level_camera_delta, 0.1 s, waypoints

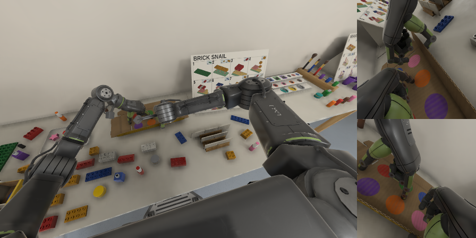R -96 494 385, -3 100 8, -31 -8 95, 30, tips 17 16 107, 16 77 108, 6 44 74, -10 40 66, -22 39 60. L -204 509 402, 0 100 1, -95 0 -31, 71, tips 16 12 123, 15 -105 124, 6 -43 75, -10 -40 67, -21 -39 60. Base. Head -15 51. Camera 520, 0 78 63, 100 0 0

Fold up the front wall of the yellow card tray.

R490498528501500500498t500501499i500500500m500500500r500500499l500500499 L499515494497501502485t500495501i504513504m500500501r500501500l500500500 B499500500 E503499
